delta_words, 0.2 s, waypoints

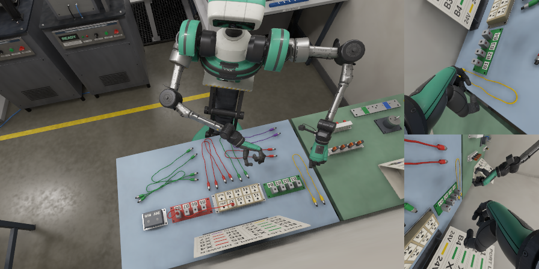R 230 995 356, 20 50 -84, 97 0 23, 14, tips 17 26 106, 17 67 108, 6 43 74, -10 40 66, -21 39 59. L 540 1078 412, 21 98 -1, 35 -7 94, 14, tips 17 -27 107, 17 -68 108, 6 -43 74, -10 -40 67, -21 -39 59. Base. Camera 2021, -3 88 47, 100 3 0

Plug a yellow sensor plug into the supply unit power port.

R right 0t500500500i500500500m500500500r500500499l500500500 L right 14 near 6 tipaway 1 ccw 17 tipleft 3 open 1t500500500i500499500m500500500r500500500l500500500 B500500500
